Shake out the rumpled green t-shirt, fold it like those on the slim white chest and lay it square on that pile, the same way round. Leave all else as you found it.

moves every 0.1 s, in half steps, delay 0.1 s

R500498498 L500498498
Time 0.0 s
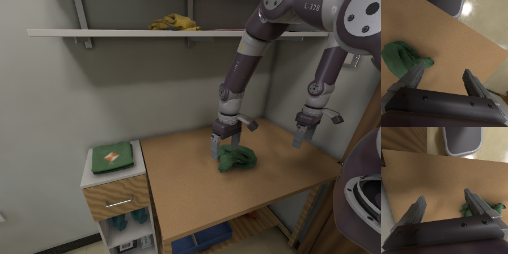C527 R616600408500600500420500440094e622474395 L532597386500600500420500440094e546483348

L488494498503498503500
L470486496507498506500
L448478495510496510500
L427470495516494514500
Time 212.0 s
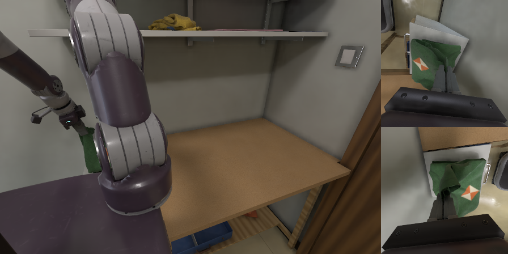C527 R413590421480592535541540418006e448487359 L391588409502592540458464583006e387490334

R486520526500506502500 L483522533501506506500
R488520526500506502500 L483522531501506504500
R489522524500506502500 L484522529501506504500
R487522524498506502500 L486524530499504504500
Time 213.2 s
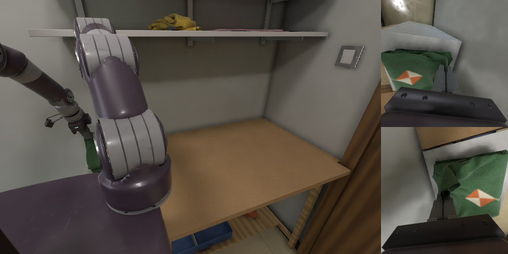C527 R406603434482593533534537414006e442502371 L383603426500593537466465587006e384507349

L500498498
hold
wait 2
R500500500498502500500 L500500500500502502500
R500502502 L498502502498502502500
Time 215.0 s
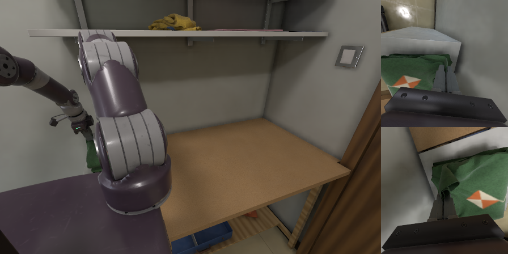C527 R405608438484595527529530409006e440508376 L382608430499595531472470591006e383516354

R497506503498504500500 L497506505498502502500
R498506502498504500500 L497508503496502501500
R500506502498502500500 L497506503
R500508502496502499500 L497506503498502502500
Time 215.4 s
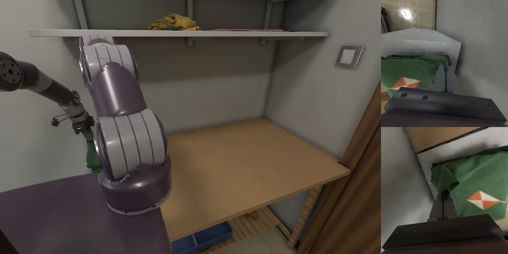C527 R405610439485596525527528408006e439511377 L381610432499596528473472592006e383519356

R500508502497502497500 L497506503498502502500
R497506503497502497500 L499508504496502501500
R498508502 L497508503496502499500
R497508503498502500500 L498508502498502500500
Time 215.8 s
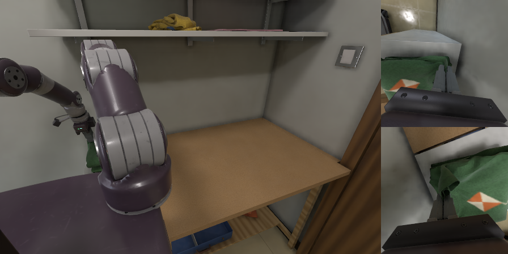C527 R404612440487597523526525407006e439514378 L380612433499597526475475593006e383523357

R500508502496502499500 L498506502498502502500
R500506502496502499500 L499506504496502501500
R500508502 L499508504
R497508503498502500500 L497508503498502500500
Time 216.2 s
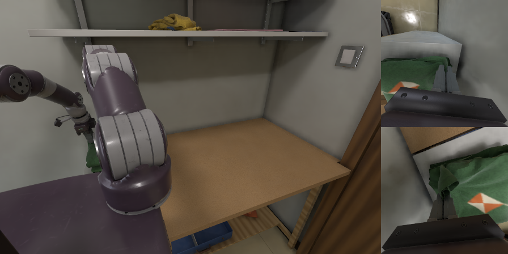C527 R404614441488597520525523406006e438517380 L380614435499597523476477594006e382527359

R498508502497502497500 L498508502496502501500
R498506502497502497500 L498506502
R500506500 L500504502498500500500
L500502500
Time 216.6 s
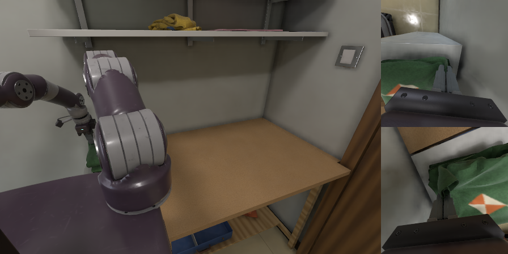C527 R404616442490598518524520405006e437520381 L380616436499598521476479595006e382531360

hold
R500498498
hold
hold
hold
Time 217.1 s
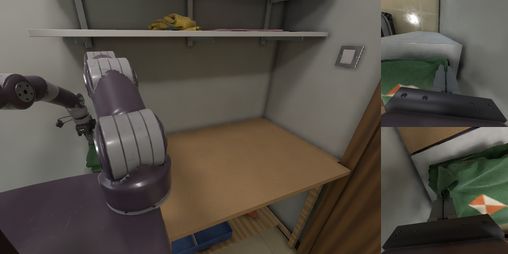C527 R404616442490598518524520405006e437521381 L380616436499598521476480595006e382532360

R503498495498500500500 L502498492
R506500491 L504498489498500500500
R506500489 L506498489
R508500490 L509500488498500500500
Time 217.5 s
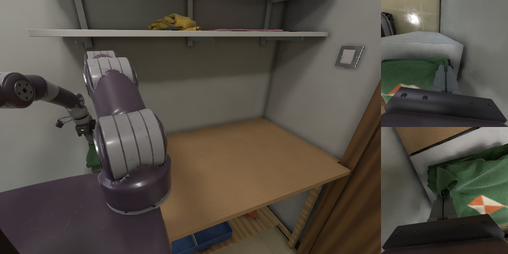C527 R405617441490598517524519405006e438520381 L380616434499598520476480595006e382531360

R508500491498498498500 L509502488498498500500
R508500490 L507500487
R506500489 L506500489498500500500
R506500491 L506500489
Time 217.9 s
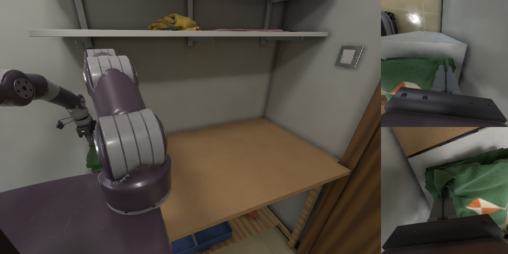C527 R406617439490598517525519405006e438519380 L382617432499598519475481595006e383529359

L504500493498500500500
L501498496
hold
hold
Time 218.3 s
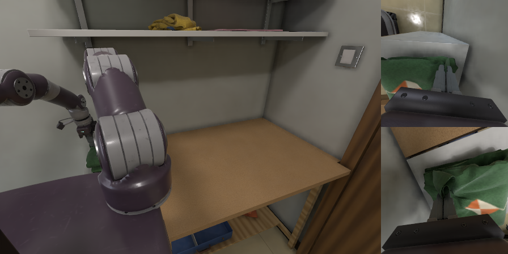C527 R406617439491598516525518405006e438518380 L382617432500598519475482595006e384529359

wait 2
R502488492502498500500 L502488490502498500500
R505476487504496501500 L506476483506496499500
R508464479508494502500 L510462473509496498500
R509456475510494502500 L513452468511496498500
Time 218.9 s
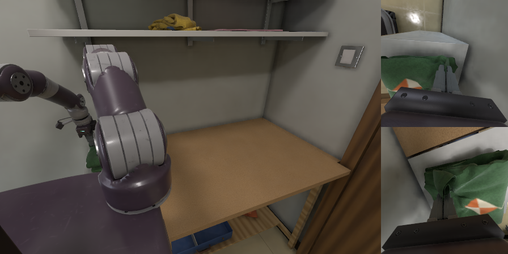C527 R407614437489598519527521406006e439512378 L383614430500598522473479594006e384520356

R510452473512492502500 L513448466511494498500
R510454473511492504500 L513450466511494498500
R510456471509492504500 L513454466509494498500
R510456471508492502500 L514454464507494495500
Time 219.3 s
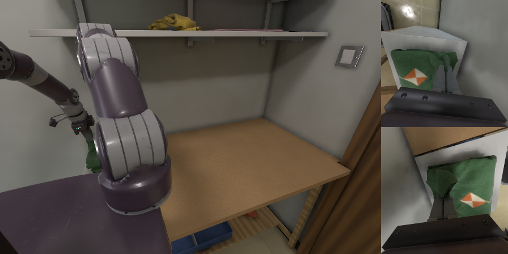C527 R409604432485595527532530410006e443500371 L386603423500595531468471590006e386506348

R510454471506492499500 L514452464505492495500
R511454470506492499500 L514452462505492497500
R513454468506490499500 L517454461503492497500
R515456468504490499500 L517456461503492495500
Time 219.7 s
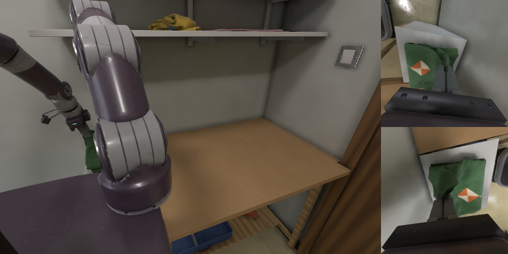C527 R411596426483594531536535414006e445493365 L389595416500594535463467587006e387497342

R513460468504490499500 L517458461503492495500
R513464466504490499500 L519462459503492495500
R514466462504490499500 L521466457501492494500
R517468459502490498500 L522468454499490494500
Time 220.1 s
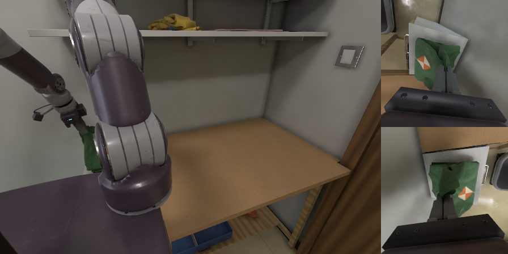C527 R415586418481592533544538419006e451483355 L393585406502592539456466583006e389486330

R520472455501490496500 L523470450500490492500
R520476453501490496500 L523474448500490492500
R519484451501490496500 L523482448497490493500
R519492449499490496500 L526488446497492493500
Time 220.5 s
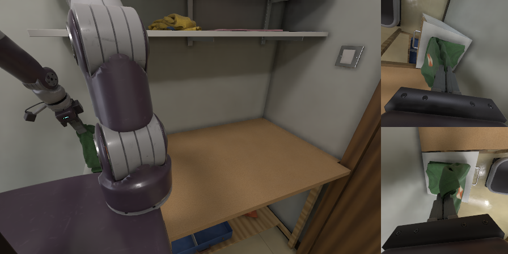C527 R419581410480592533550539423006e454478349 L397580397504592539449468580006e390481322

R521500447497492495500 L527496440495492493500
R521508447497494495500 L525506438493494494500
R515520458495496497500 L521516451491496496500
R507528475493498496500 L514524470491496496500
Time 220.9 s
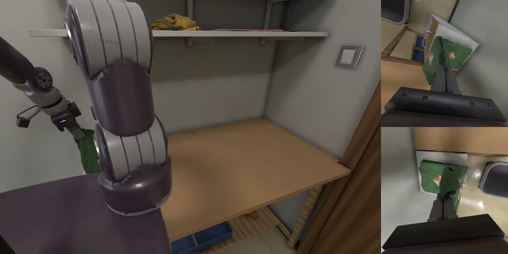C527 R423582398481593531556536426006e457475342 L403579383506593536443473578006e391477314

R504532491 L507534485492496498500
R500530498497500497500 L501534496
R497518505 L496518507
R495504513500502500500 L490504516500502502500
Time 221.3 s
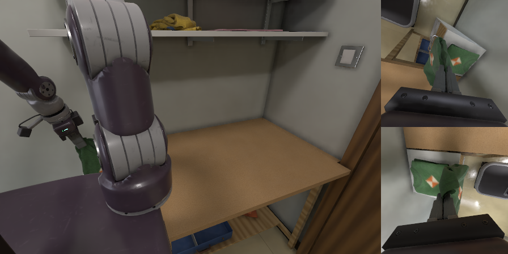C527 R424589396483595527557532424006e455478346 L405586381506595532441477578006e392480318

R491498525502506502500 L486498530503506505500
R487498534503506503500 L481498541505508505500
R484498537503506503500 L480498545505506503500
R484498537503506505500 L480498545505506503500
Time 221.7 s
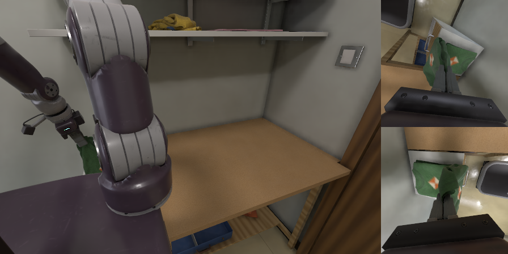C527 R422589402483594529554533423006e453480350 L401587388505594534446474580006e391482323

R486500538503508505500 L481500543505508505500
R486502536503510505500 L481504541505508507500
R486506536503510505500 L481508543507508508500
R486510536503508505500 L481512543507510506500
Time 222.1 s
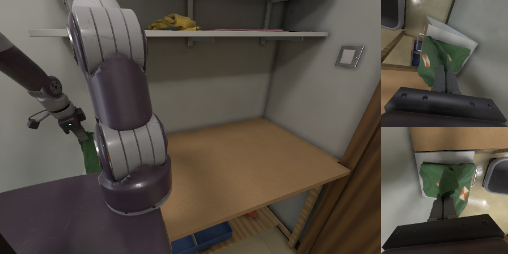C527 R418590411482593531547536420006e451483355 L397588398503593536452470582006e390486329

R487512534503510505500 L481514541505510505500
R487514534501510504500 L482516539503508505500
R485516532501508504500 L482518537503508507500
R486518530500508502500 L482520537503508507500
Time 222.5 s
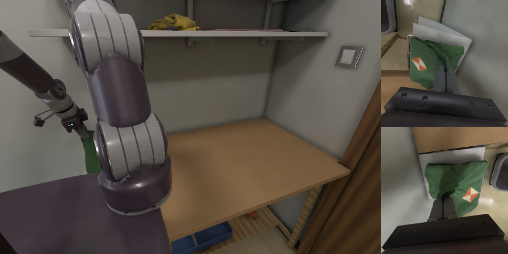C527 R415593419481592533540538417006e448488361 L393591408502592538459466585006e388492336

R488520528500510502500 L484522537501508504500
R488522528499510504500 L484524536501508504500
R488524526497508503500 L483526533501508506500
R489524524496508501500 L485528532499508506500
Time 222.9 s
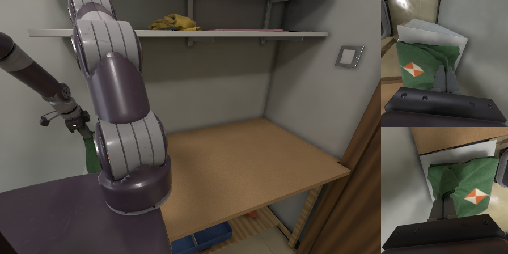C527 R412598425481592533535538414006e446493365 L390596415501593538465465587006e387497341

R489526522496508499500 L487530530497506503500
R490528520496506499500 L488532528495506503500
R492524517496506501500 L489526522495506503500
R496516511 L493518513
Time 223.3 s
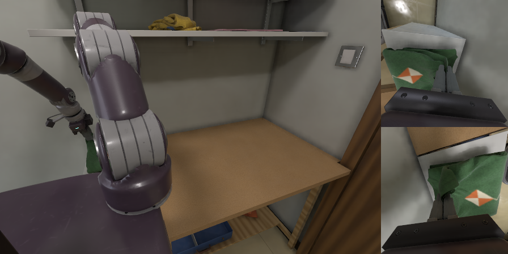C527 R410605431483594530530534411006e443502371 L386604423500594534471467590006e385508349

R497506503500502500500 L497508503500502502500
hold
hold
hold
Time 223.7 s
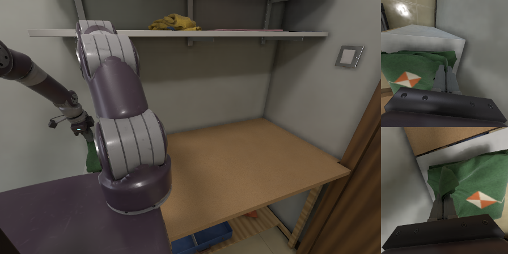C527 R409607432484594530528533410006e442503372 L386606425500594534472468590006e385509350

hold
hold
L500498498502500500500
hold
hold
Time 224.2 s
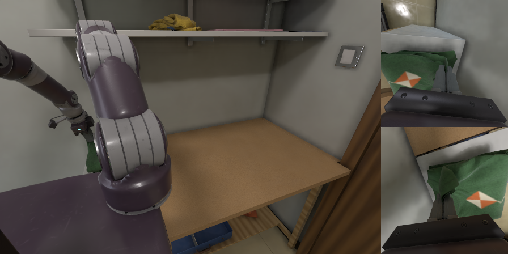C527 R409607432484594529528533410006e442503372 L386606425500594534472467590006e385509350

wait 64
L498498500
R500500502498502500500 L498502502498500502500
R499504504 L497504505
R497506505496502499500 L496506507498502500500
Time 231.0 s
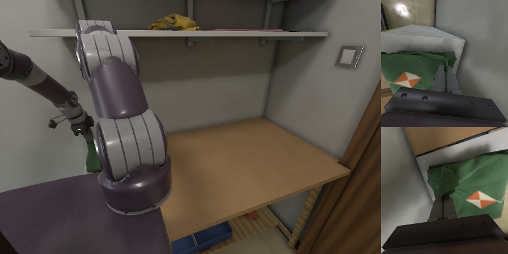C527 R409607433484594529528532409006e442504373 L385607425499594533472468591006e385510351

R497506505 L497504505496502499500
R497504503498500500500 L497506503
R499504504498500498500 L499504506498500502500
R499504504497502497500 L497506505498500502500
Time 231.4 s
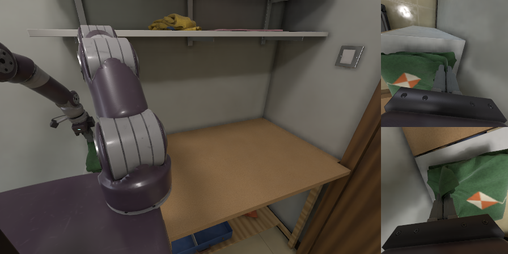C527 R408609434485595527528530409006e441506374 L385608427500595531473470591006e385513353

R497506503496502499500 L497506505496502501500
R497508503496502499500 L497508503
R499506506 L497506503498500500500
R499506504498500500500 L497506503498500500500
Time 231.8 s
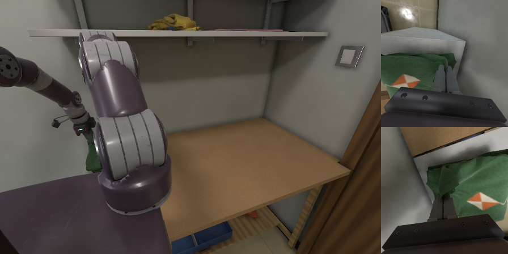C527 R408611436487596524527527407006e441509376 L384610429499596528473473592006e384516354

R497504503498500500500 L499506504496500501500
R497506503497502497500 L499506504
R499506504 L497506503498500500500
R499506504498500500500 L497508503498500500500
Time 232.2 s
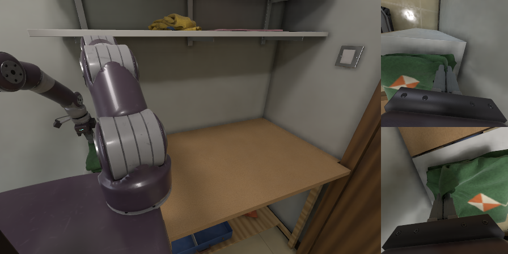C527 R407612437488597522527524407006e440512377 L384612430499597526473475593006e384520356

R498506502498500500500 L497508503498502500500
R498506502 L497506503498502502500
R500508502498500498500 L498508502498500502500
R499508504 L500508502498500500500
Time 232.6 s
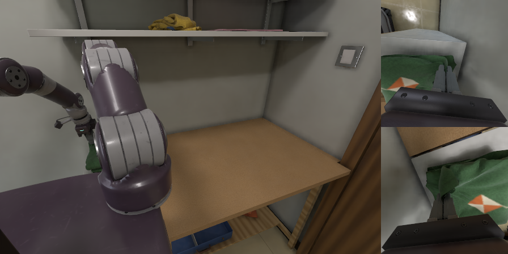C527 R407614438488597521527523406006e439514378 L383614431499597524473477593006e384522357

R497508503498500500500 L500508502498500500500
R497506503498500500500 L498506502498500500500
R500504502498500500500 L498508502498500500500
hold
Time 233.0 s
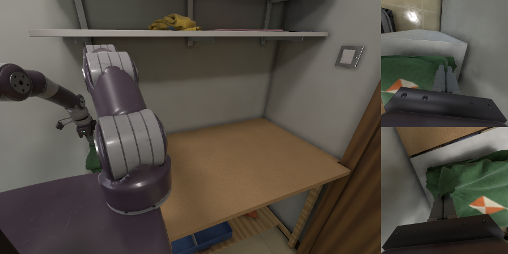C527 R407616439489598519527521406006e439517380 L383616432499598522473479594006e384527358

R500500498
hold
hold
hold
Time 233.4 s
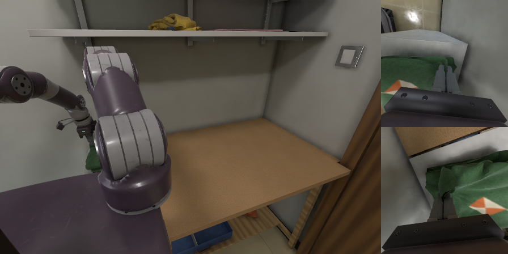C527 R407616439489598518527521406006e439517380 L383617432499598522473479594006e384527358

R500498498500500500529 L500498498498500500530
hold
hold
L501498496500500500497
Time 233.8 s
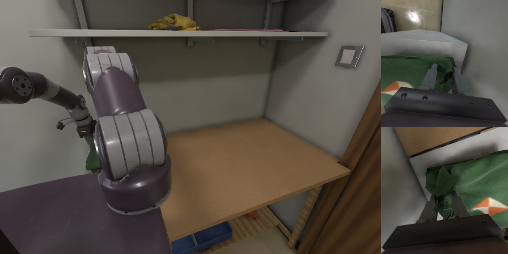C527 R407617439489598518527521406035e439517380 L383617432500598521473480594036e384527359

L501498496502500500490
hold
L500498498500500500510
hold
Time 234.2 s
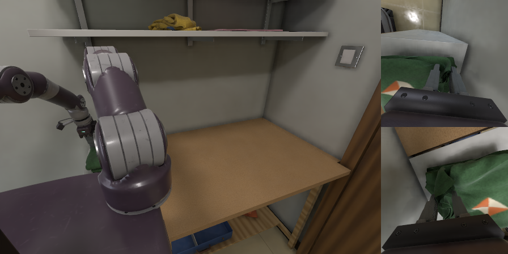C527 R407616439489598518527521406035e439517380 L383617432500598521473479594036e384527359

hold
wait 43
R500498500500502500500 L498496500
R499498504502504500500 L497496503502500500500
R498498508503506503500 L496498507504500501500
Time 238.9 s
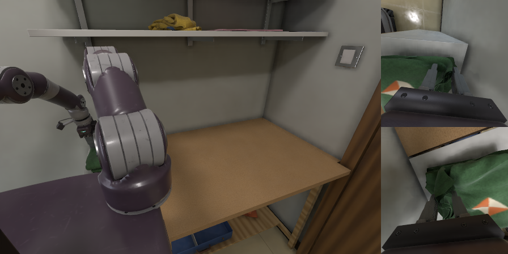C527 R407617439489598518527521406035e439518380 L383616432500598521473479594036e384527359

R500498508503506503500 L494500509506498501500
R500498508503506503500 L494500509506498499500
R500498510503506503500 L494500507506498499500
R500498510503508503500 L494498507506498501500
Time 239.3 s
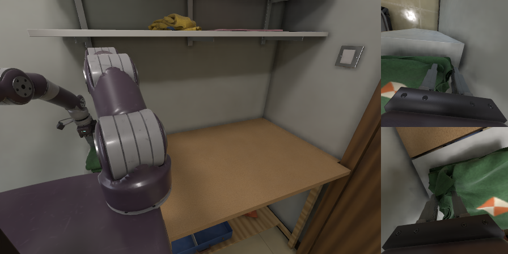C527 R406617442488597521522524405035e439518380 L381617435499597525472475593036e383528359

R500498510505508503500 L494498507506498501500
R500498510505506505500 L494498509506500499500
R500498508503506505500 L494498509506500499500
R500498510503506503500 L496496507504498499500
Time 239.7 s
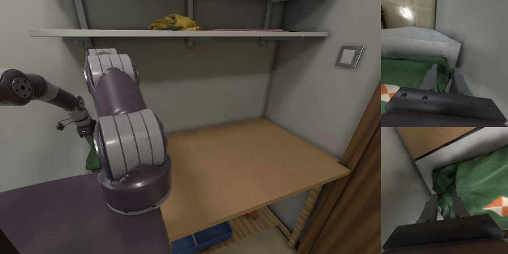C527 R406617444487596525516527405035e439519381 L380617437499596529471472591036e383529359

R502498511503506503500 L496496507504498501500
R502498511505504503500 L496498507506498501500
R500498510505504503500 L497498505506498499500
R500498508505504503500 L495498505504498499500
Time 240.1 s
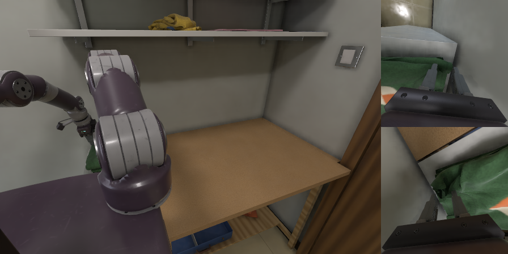C527 R406617447486595528511530405035e440520381 L379617440498594533470468590036e382530359

R502498509505504503500 L495498505506500501500
R502498511505504503500 L497498505506500501500
R502498511505504503500 L497498505504498499500
R502500511505504503500 L497498505504498499500
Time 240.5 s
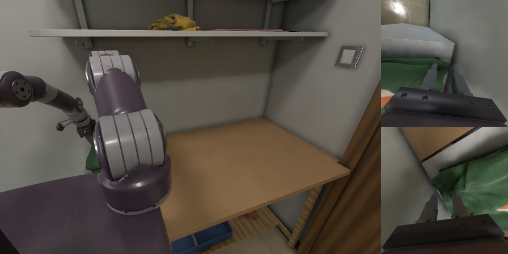C527 R407617450484593532508534406035e441521382 L378617441498593536469465588036e382530359

R502500511505502503500 L497498505504498501500
R502498509505502503500 L497498503504500501500
R502498511505504503500 L497498503506500499500
R502498511505504503500 L497498503
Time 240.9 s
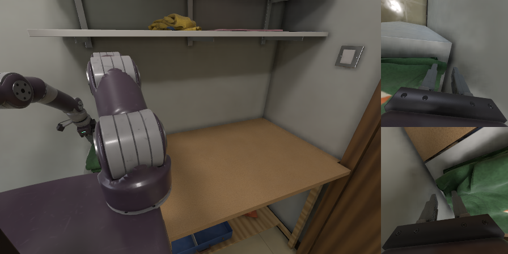C527 R407617453483592536505537407035e441521382 L378617443498592539468463587036e381531359

R502498511505502503500 L497498503504498501500
R502498509503502503500 L497498503504498501500
hold
hold
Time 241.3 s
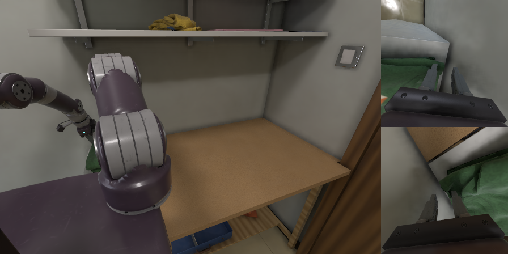C527 R407617455482590539502540408035e442522383 L377617444497591541467460586036e381531359

R500496498502500500500
hold
hold
R501486496500498498500 L501486494
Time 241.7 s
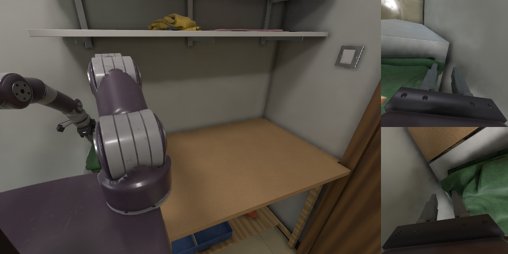C527 R408617455481590540502541409035e442522383 L377617444497591542467460586036e381531359

R502474492500496498500 L502474490
R504462489501492496500 L503462486
R507454485499490494500 L504454482500500498500
R508454481499490494500 L503454476
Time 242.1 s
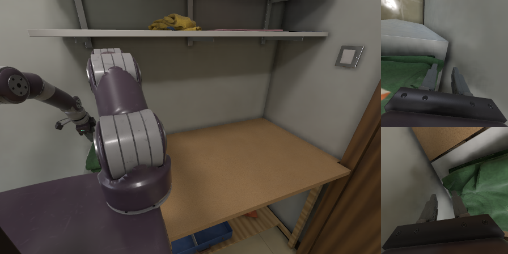C527 R408611454482590539507541409035e443515381 L377611443497591542467460585036e381523357

R511462478499490494500 L504462472
R514466474499488494500 L507466469498500500500
R516466473499488496500 L507468467496500499500
R519468467499490496500 L506468460496500499500
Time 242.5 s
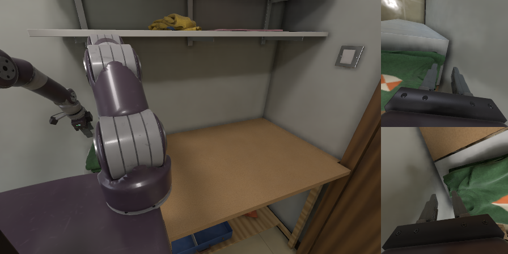C527 R410604450483591538515540410035e444509378 L378604437498591542467460585036e382515354

R524472462499490494500 L507470457496500499500
R527472459499490494500 L510474451
R528476455499490494500 L511476447496500499500
R531480451499490494500 L510480443496500499500
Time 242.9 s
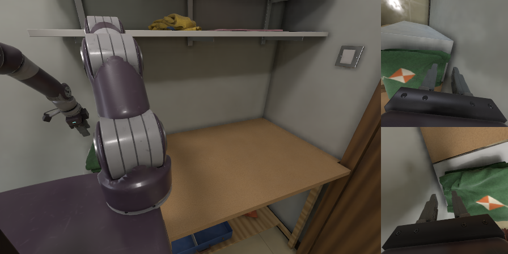C527 R415598442483592536524540411035e447500373 L380598428498592540467462586036e383505348

R534484448497490493500 L510484441496500499500
R528490455499492494500 L508490451
R521494468499494496500 L506494462496500499500
R510498484 L502498480
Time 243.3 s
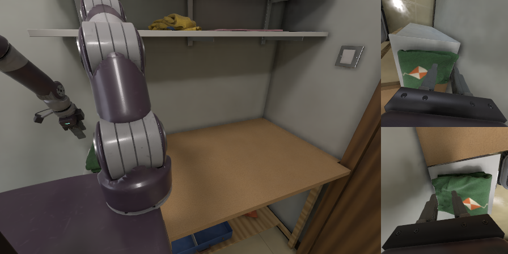C527 R422594431485592535532538414035e451491366 L382594416499592538466463587036e384496340

L501498494
R500500498
hold
R498498498500500500497 L500500498500500500497
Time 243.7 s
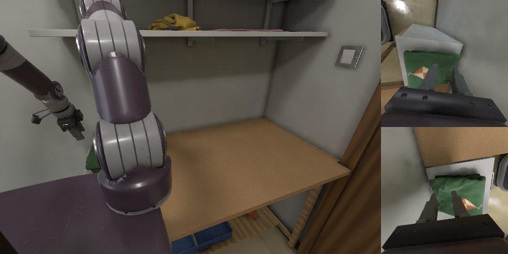C527 R423594430485593534533537413035e452491366 L383594415499593537466465587036e384496340

R493504503 L500504508
R486514507498500500497 L501512523500500500497
R479524514 L502524537
R474532519498500500497 L503532546498500500497
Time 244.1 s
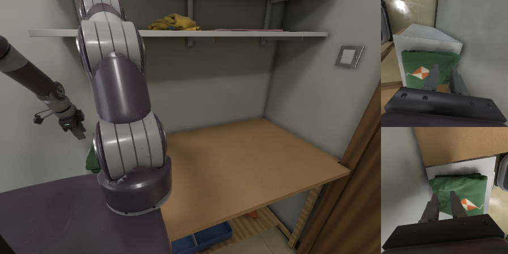C527 R421597432485593533533536413030e449495369 L383596418499593537466465587030e384500344

R474536519 L501536545
R476538517498500500497 L501540541500500500497
R479538514 L500540537500500500500
R481538512498498502497 L501542535498500500497
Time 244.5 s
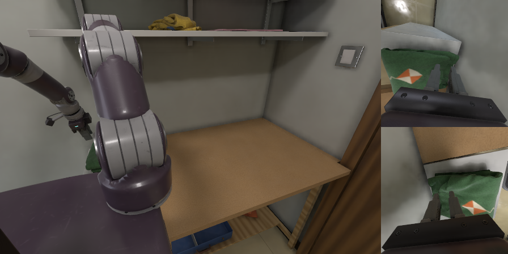C527 R415605436486594531534534412023e445503374 L383605428499594535466467588024e384512352

R483540511498498502500 L500546531
R486542509496500499497 L499548526498500500497
R489534506 L498538518496498499500
R493524503498500500497 L498528510496498499497
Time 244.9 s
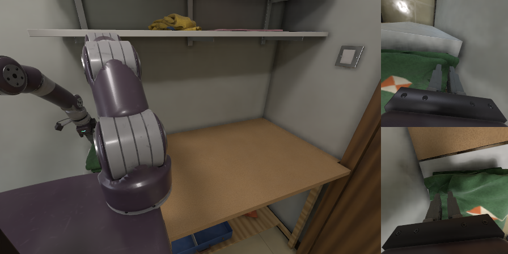C527 R412615439486595528534532411017e442512378 L383616435500595532466470589018e384525358

R498510500498500500500 L499514504
R500500498500500500497 L500504498502500500497
hold
R500498498500500500497 L500496498500500500497
